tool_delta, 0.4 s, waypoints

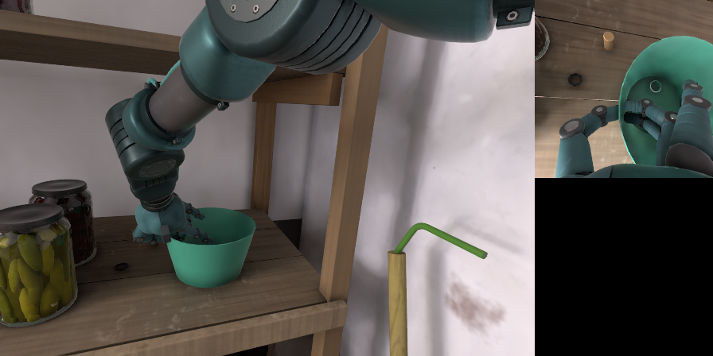R -208 310 597, -8 82 56, 90 -18 40, 1, tips 0 -12 129, 35 88 141, 12 8 130, -12 7 131, -35 88 140. Camera 406, 2 25 97, 100 -7 0

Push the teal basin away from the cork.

R489551504500500500499t500503498i500494503m500498499r500496497l500495502
